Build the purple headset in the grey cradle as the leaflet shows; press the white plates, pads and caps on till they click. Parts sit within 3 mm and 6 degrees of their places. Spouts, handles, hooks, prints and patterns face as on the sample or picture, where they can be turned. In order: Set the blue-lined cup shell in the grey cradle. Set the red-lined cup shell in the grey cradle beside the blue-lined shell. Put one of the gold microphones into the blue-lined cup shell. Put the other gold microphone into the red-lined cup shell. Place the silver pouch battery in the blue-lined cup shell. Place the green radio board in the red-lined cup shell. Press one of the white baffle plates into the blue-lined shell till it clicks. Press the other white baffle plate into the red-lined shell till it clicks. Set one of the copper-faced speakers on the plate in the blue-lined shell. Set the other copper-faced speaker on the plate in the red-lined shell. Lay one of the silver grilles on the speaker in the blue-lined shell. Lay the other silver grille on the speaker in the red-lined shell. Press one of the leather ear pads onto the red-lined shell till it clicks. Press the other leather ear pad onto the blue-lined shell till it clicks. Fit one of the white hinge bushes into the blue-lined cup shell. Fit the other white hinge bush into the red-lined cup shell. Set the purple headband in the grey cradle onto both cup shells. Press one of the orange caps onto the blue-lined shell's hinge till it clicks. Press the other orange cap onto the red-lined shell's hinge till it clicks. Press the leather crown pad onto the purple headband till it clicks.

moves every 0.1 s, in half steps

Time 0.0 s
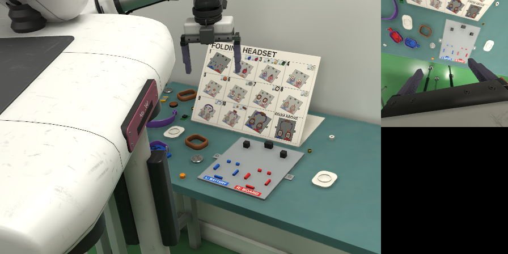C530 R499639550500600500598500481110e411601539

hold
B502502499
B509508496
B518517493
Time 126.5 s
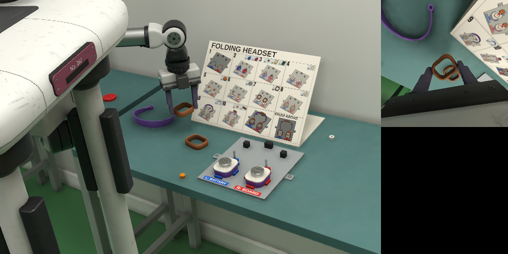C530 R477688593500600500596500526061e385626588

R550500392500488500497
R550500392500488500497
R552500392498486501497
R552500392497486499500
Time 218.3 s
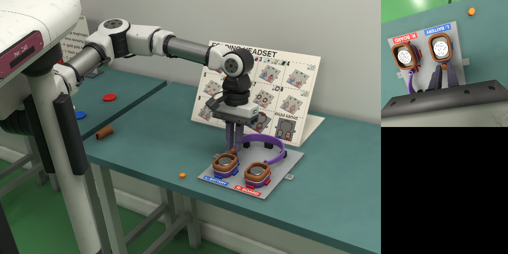C530 R508696549488598485419499558013e435629599

R499510498
hold
hold
R497516499
R497522499
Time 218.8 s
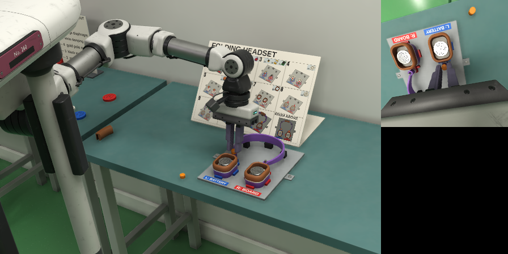C530 R508696549489598485419500558013e435629599

R497528499
R497532499
R497534499
hold
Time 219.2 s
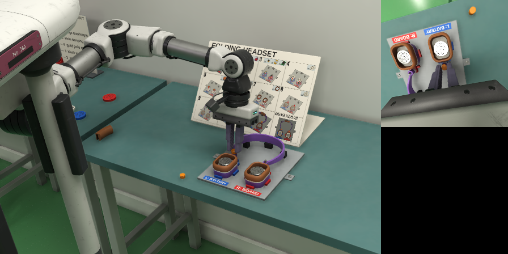C530 R508696549489598485419500558013e435629599

hold
R497536499
R497540499
R497542499
hold
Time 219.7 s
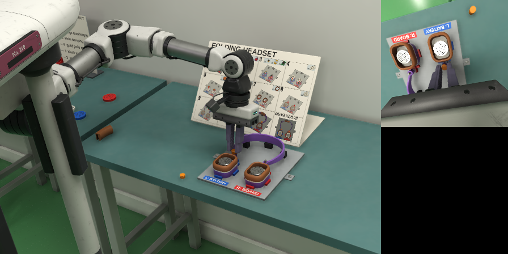C530 R508697549489598485419500558013e435630599

hold
hold
R497516499
R497504499
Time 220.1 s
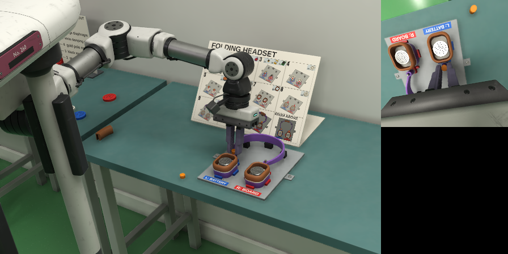C530 R508698549489598485419500558013e435630599

R497500499
R497500499500500500510
R497502499500500500504
hold
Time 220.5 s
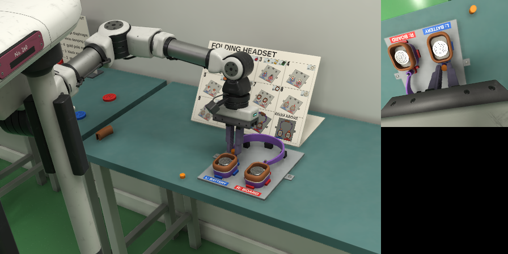C530 R508698549489598485419500558013e435630600

hold
hold
hold
hold
hold
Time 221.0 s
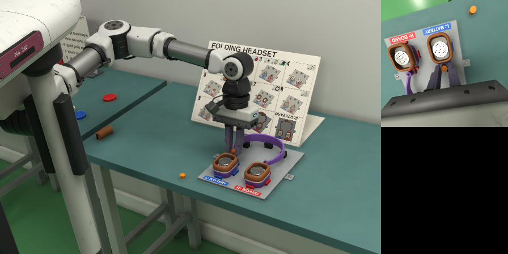C530 R507698549489598485419499558017e435630600

R500484500
R497466499
R476456492503500497500
R450460487505500496509
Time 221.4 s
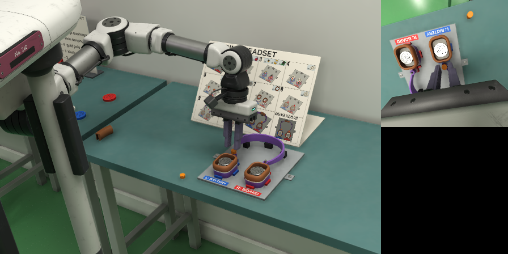C530 R506692548489598486419500558017e433626600

R421472479509502494500
R404488473512502491500
R396504470512502491500
R397518474512502491500
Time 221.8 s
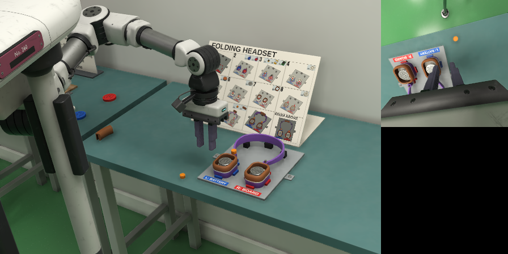C530 R490689544494600492419500559026e421619604

R414538478512500491500e458496512
R433554481510500492500
R461556487
R483544494502502499500
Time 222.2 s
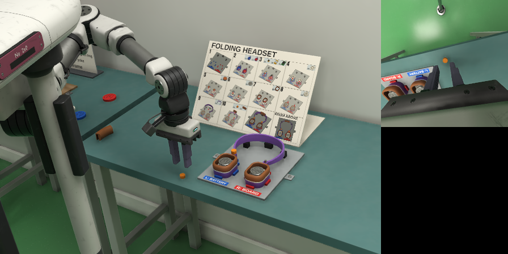C530 R473698539501600500420501559026e414619606

R495528498
R498514501
R501506502
hold
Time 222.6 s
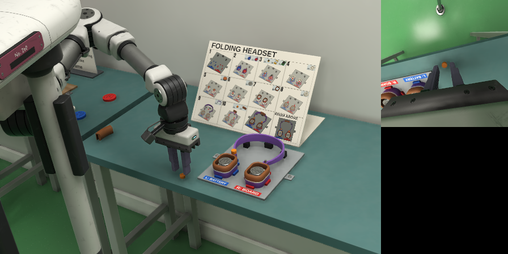C530 R472702539500600500420500560026e415621606

hold
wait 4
R500510500
R500518500
R500522500
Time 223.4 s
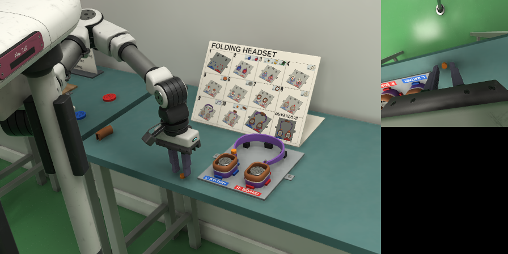C530 R472704539500600500420500560026e416622606

R500518500
R500512500
hold
hold
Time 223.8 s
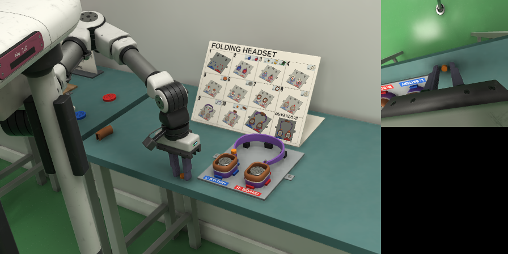C530 R472707539500600500420500560026e416624606

R501498502500500500473
hold
R500500500
hold
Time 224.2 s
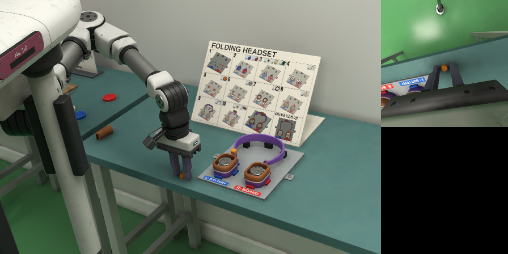C530 R472707539500600500420500560026e416624606

hold
hold
hold
hold
R500484500
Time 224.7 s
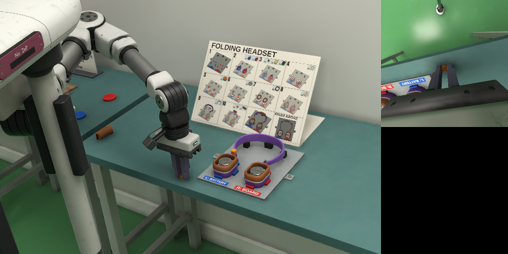C530 R472707539500600500420500560013e416624606

R504464500
R521442498
R543434496501498502500
R571440496
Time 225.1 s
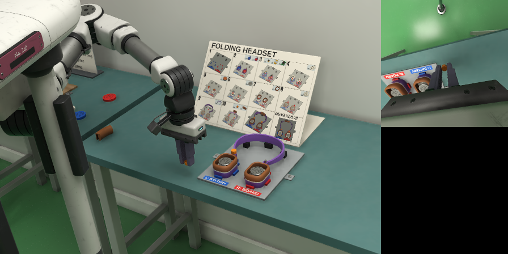C530 R478695539500600500419500559013e417618605

R596456492
R609476492
R613490492501498497500
R615500491
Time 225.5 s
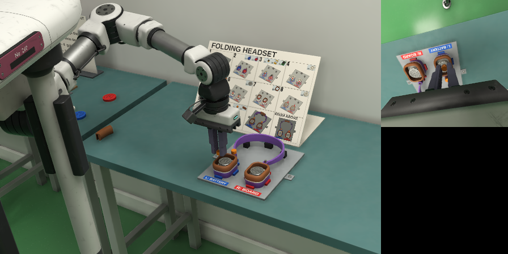C530 R501690537500600500419500559013e432618598

R613504492
R607508493500498500500
R598512492
R575518494
